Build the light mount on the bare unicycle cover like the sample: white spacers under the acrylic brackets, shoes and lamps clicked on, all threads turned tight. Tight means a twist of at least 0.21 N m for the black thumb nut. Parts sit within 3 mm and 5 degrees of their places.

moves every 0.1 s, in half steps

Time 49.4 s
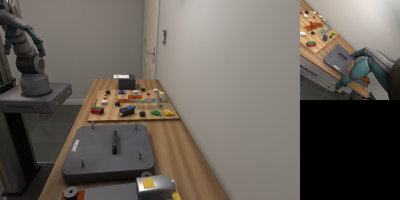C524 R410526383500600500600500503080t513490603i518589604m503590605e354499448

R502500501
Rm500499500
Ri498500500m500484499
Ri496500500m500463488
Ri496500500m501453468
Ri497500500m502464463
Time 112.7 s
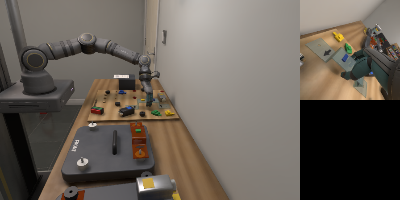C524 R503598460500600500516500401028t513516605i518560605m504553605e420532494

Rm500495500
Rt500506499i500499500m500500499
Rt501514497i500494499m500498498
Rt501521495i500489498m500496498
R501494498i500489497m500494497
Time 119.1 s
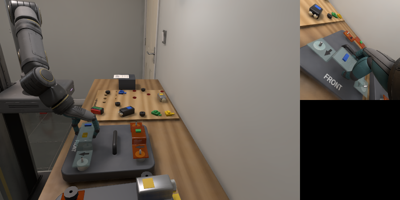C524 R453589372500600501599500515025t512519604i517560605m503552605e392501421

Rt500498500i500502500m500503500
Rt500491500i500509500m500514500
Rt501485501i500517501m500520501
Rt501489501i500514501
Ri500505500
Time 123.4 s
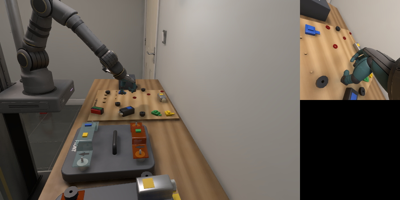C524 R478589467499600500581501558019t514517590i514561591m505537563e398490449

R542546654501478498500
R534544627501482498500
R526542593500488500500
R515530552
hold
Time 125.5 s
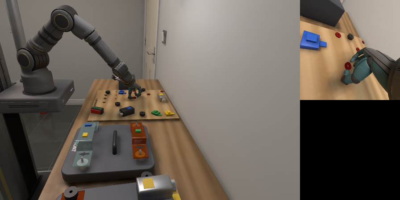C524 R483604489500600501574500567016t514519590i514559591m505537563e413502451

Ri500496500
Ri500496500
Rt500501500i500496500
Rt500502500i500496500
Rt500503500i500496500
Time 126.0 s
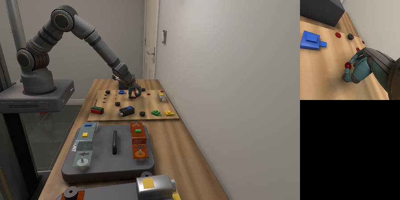C524 R483605489500600501574500567009t514523590i515554591m505537563e413502451

Rt500503500i500496500
Rt500499500i500499500
Rt500502499i500498499m500500498
R501496498i501497498m500500497
R501490498t501504499i501496499
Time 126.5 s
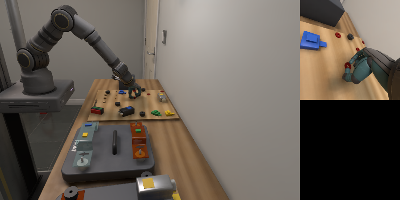C524 R483604489500600501574500567008t514524590i515553591m505537561e413502451

R498476487m500500497
R488456468m500500497
R476446432500502500500t500505498i500496498
R460448391m500500497e438454472
R451454358500504500500
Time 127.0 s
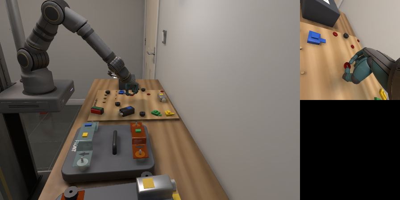C524 R479596477500600500575500566008t514524591i515552592m505537556e406496449

R445456341
R443456335500504500500m500501498
R441456334499504502500
R441462332
R440468333499502502500
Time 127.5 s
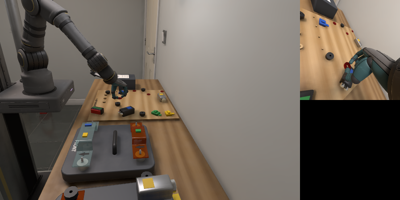C524 R467587443500600500577499564008t514524591i515552592m505538554e393490443

R442476333499502502500
R441484334499504502500
R441490334
R442498337500504500500
R449500354500504500500
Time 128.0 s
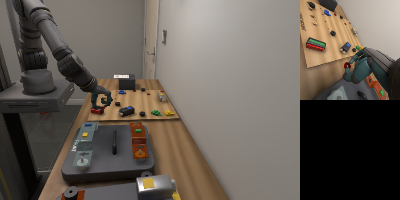C524 R455584409500600500578500562008t514524591i515552592m505538554e389492434

R460504384
R474502424
R487502461
hold
hold
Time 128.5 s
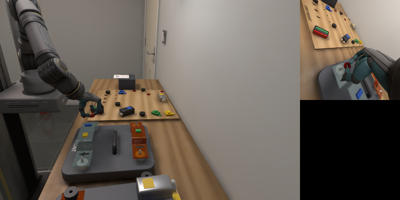C524 R451585396500600500579500561008t514524591i515552592m505538554e389496427

hold
hold
hold
hold
R503500502
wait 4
R498512499
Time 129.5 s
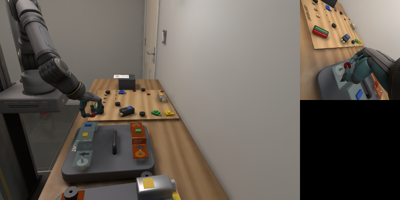C524 R451585396500600500579500561008t514524591i515552592m505538554e389496427

R497522498
R497530498
R498526499
R500522500
R502516501
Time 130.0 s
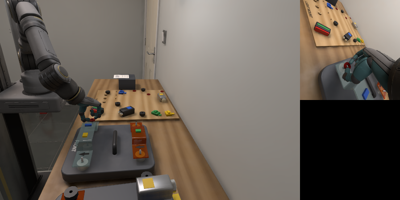C524 R450589396500600500579500561008t514524591i515552592m505538554e390497425

R502512501
hold
hold
hold
R500504500
R500508500
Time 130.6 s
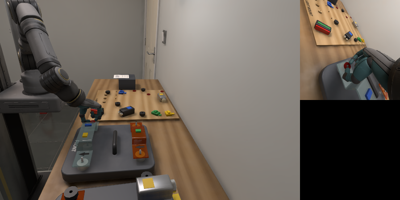C524 R451591396500600500579500561008t514524591i515552592m505538554e390498425

R500510500
R502510501
hold
hold
hold
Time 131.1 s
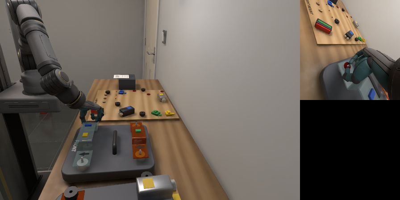C524 R451593396500600500579500561008t514524591i515552592m505538554e391499424

Rt501503499
R500498500t500501500i500499500
Rt500499500i500501500
R501492503t500498500i500502500
R502470508t500497500i500503500
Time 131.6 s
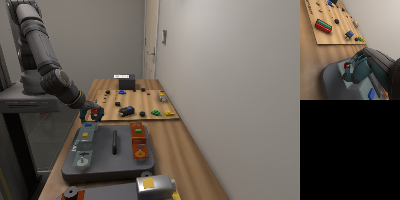C524 R451593396500600500579500561009t514523591i515553592m505538554e391498424

R506446522500498500500t499493501i499508500m500499503
R515452554500494500500t499494500i499508500m500499506
R524478592500490500500m500499506
R533498626500488500500t500499499m500500505
R538504645500486500500
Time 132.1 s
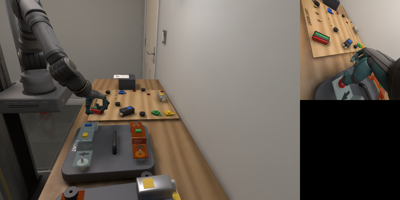C524 R454586408500600500576500565020t513517591i514562592m505536560e389493431

R539502655500486500500
R540500658500484500500m500500501
R540498658500484500500
R541498656502484501500
R541500656502484501500
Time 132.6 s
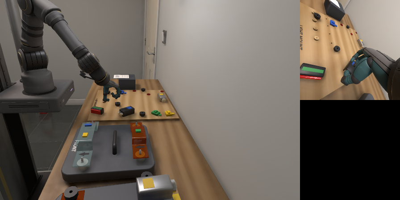C524 R462586440500600499569500573020t514517590i514562592m505537562e390489442

R541502656502484501500
R540506658500484500500
R540512658501484498500
R541518656501484498500
R541522656501484498500
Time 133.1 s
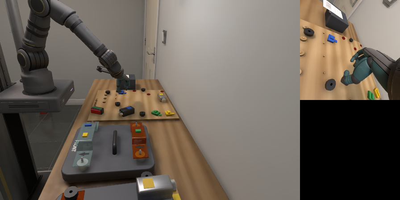C524 R470588473500600500560500580020t514517590i514562592m505537562e397491448

R541526656500486500500
R541528656500486500500
R539528655501486498500
R539528648501486498500
R531528621501488498500
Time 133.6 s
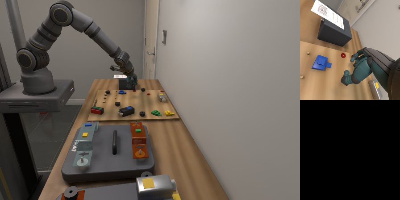C524 R479594505500600499551501586020t514517590i514562592m505537562e410499459

R522528588
R513520546501496498500
R507510520
hold
hold
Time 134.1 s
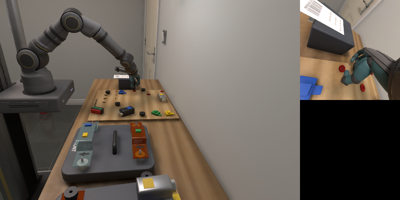C524 R482598517500600500548500588020t514517590i514562592m505537562e415504464

hold
hold
hold
R497498496
hold
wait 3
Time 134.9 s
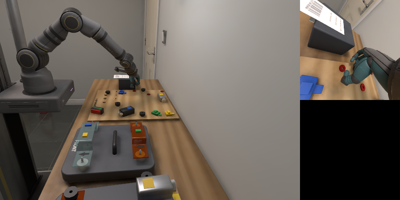C524 R481598516500600500548500588020t514517590i514562592m505537562e415504464

R501516498501498503500
R500532500
R498542499
R498536499
R499524497
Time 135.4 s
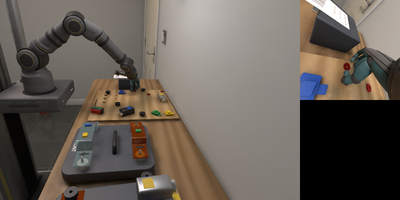C524 R481604517499600500547500588020t514517590i514562592m505537562e418507463

hold
hold
hold
Rt500503500i500497500
Rt501505500i501495500
hold
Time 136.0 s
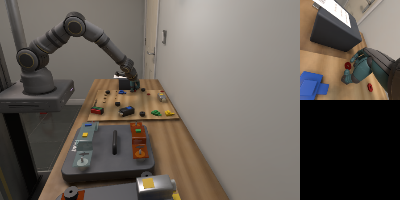C524 R481605516499600500547500588015t514520590i514559591m505537562e419508463

Ri501495500
Rt500502500i500495500
hold
Rt500502500i500496500
Rt500503500i500496500
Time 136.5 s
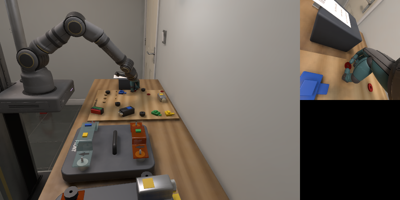C524 R481605516499600500547500588009t514523590i515553591m505537562e419508463

Rt500499500i500499500
Rt500501499i500498499m500500498
R500500500t500502498m500500497
R500492500t501504499i501496499
R500480500m500500497
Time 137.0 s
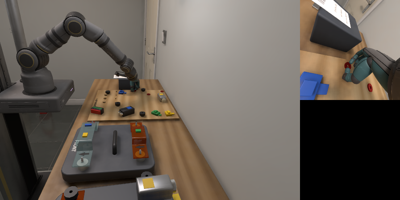C524 R481604517499600500547500588008t514524590i515552591m505537559e419508463

R501446498m500500497
R500416496t500504499i500496498
R503406483i500495498m500500497
R502422464500502500500
R506456423500508500500
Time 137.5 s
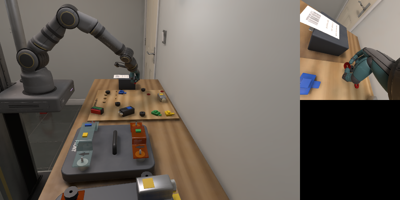C524 R481589513500600500548500588008t514524591i515552592m505537555e412500463

R511482382500512500500e477478460
R515494350500516500500
R516492337500516500500
R516488332500516500500
R514486331500516500500
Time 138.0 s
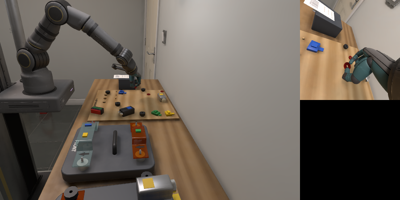C524 R484587483500600500557500582008t514524591i515552592m505537555e408497453

R514486331500518500500
R516486332500518500500
R516486332500518500500
R516488332499516502500
R514488331499516502500
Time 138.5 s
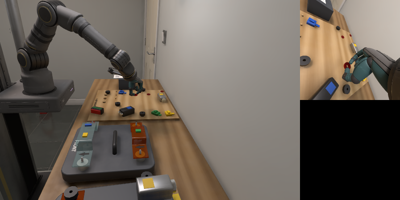C524 R488584448500600501567500575008t514524591i515552592m505537555e406498442

R514490331497518501500
R516494332498518499500
R516500332498518499500
R516504332500516500500
R514506340500516500500
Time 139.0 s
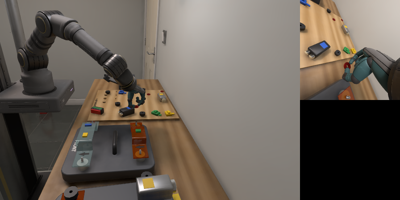C524 R491583413500600500575500566008t514524591i515552592m505537555e409507431

R511508369500514500500
R508506404498510499500
R505504446498506499500
hold
hold
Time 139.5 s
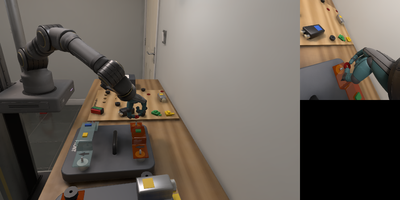C524 R492585397500600500579500562008t514524591i515552592m505537555e412519423

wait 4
R501500503
hold
hold
R502498501
hold
hold
hold
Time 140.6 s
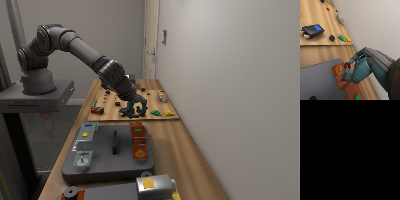C524 R492585398500600500579500561008t514524591i515552592m505537555e412519423

R498512499
R498524499
R499532497
R501528498
R500522500
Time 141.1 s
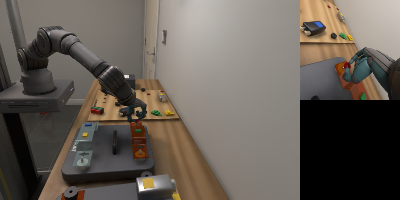C524 R492589397500600500579500561008t514524591i515552592m505537555e412520422

R500516500
R500510500
hold
hold
hold
R499504502
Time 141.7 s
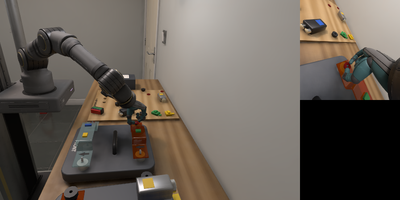C524 R492591397500600500579500561008t514524591i515552592m505537555e413521422

R500510500
R500512500
R500510500
hold
hold
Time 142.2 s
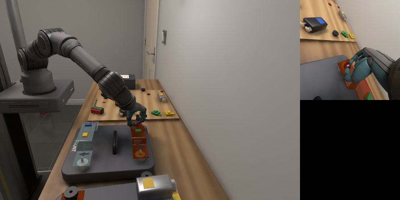C524 R492593397500600500579500561008t514524591i515552592m505537555e413522422

hold
hold
hold
R500502500
hold
hold
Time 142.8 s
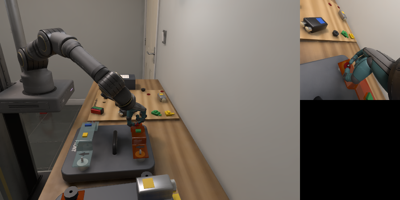C524 R492593397500600500579500561008t514524591i515552592m505537555e413522422

hold
R500500500t500502499i500498499
Rt500500501i500499500
R500498500t500499500i500501500
R499494502t500498500i500502500
R501470507500502500500t500497500i500503500
R502446517500504500500t499493501i499508500m500500503
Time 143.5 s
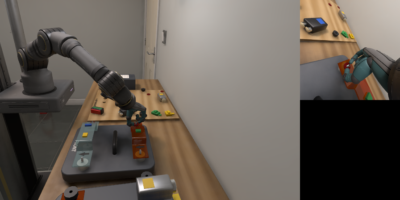C524 R492592397500600500579500561010t514522591i515554592m505537555e413521422

R507452550500508500500t499494500i499508500m500500505
R509476585500514500500t499497499m500500505
R514500622500520500500m500500504e490428563
R517506642500524500500m500500503e491430573
R517506654500526500500
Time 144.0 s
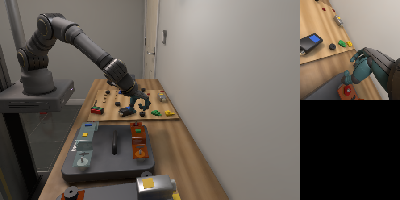C524 R494587415500600500585500553019t513517590i514562592m505536561e410508432

R516504656500526500500
R517502658500526500500
R515502657500526500500
R518504657500526500500
R518508657500526500500
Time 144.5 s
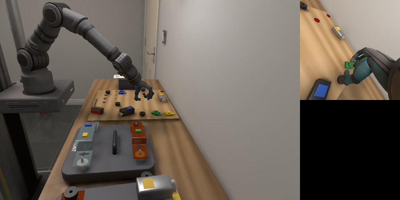C524 R498588447500600500593500536019t513517590i514562592m505536562e409499448

R518512657500526500500
R517516658500526500500
R518518657501528498500
R518518657501528498500
R518520657501526498500
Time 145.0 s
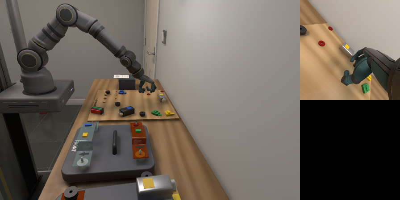C524 R501591479500600500599500517019t513517590i514562592m505536562e411500471

R516524651500524500500
R513530624500520500500
R509534590500516500500
R504526550
hold
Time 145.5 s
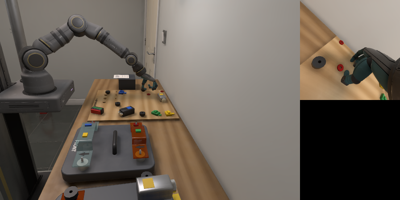C524 R504597503499600500600501503019t513517590i514562592m505536562e410511494

hold
hold
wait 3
R500498496
hold
hold
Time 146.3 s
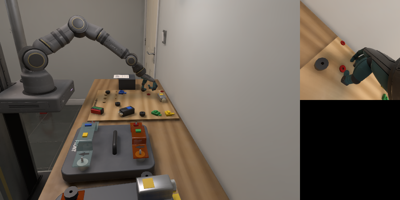C524 R504598504500600500600500503019t513517590i514562592m505536562e410511494

R501500498
R501500498
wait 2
R499516497501500498500
R498532499
R497540498
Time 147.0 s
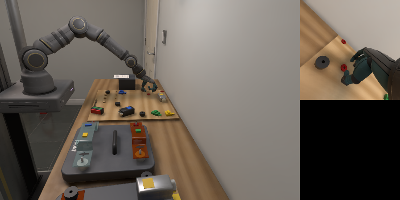C524 R504600504500600500600500503019t513517590i514562592m505536562e411512494

R498536499
R499522497
hold
hold
hold
Rt501505500i500495500
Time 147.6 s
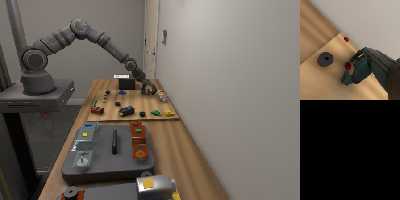C524 R503604503501600500600499503019t513517590i514562592m505536562e412514494

hold
Ri501495500
Ri501495500
Rt500501500i500495500
Rt500502500i500495500
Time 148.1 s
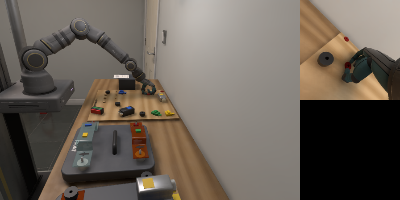C524 R503605503500600500600499503010t514522590i515554591m505536562e412514494

Rt500503500i500495500
Rt500500499i500499500
Rt500502499i500498499m500500498
Rm500500497
R501496498t501504499i501496499
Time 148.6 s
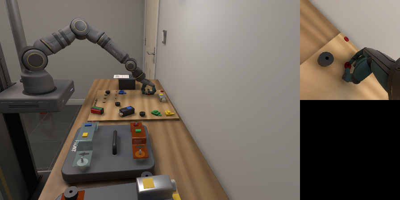C524 R503605503500600500600500503008t514524590i515553591m505537560e412514494

R501490498m500500497
R500476488i501495498m500500497
R492456470t500504499
R482444435m500500497
R470446394
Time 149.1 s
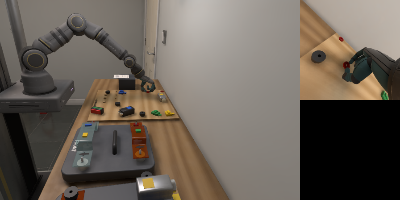C524 R502598498501600500600499503007t514524591i515552591m506537556e410509491

R461456361500502500500
R454462344
R453466338
R451464337499502502500e467450387
R454464337e462460396
